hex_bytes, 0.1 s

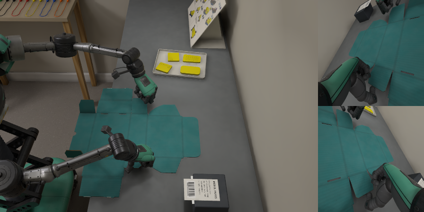R -82 943 572, -13 99 -9, 75 16 64, 11, tips 12 13 108, 20 35 72, 6 44 74, -10 40 66, -21 39 59. L -74 944 893, -10 99 10, -72 -14 68, 11, tips 12 -14 108, 20 -35 72, 6 -44 74, -10 -40 66, -22 -39 60. Base. Camera 973, -1 73 68, 100 1 0

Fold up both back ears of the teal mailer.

86684B79D800800800E858008008008008008008008008008008008008008008008627B579E800800800E7F800800800800800800800800800800800800800800800800800800
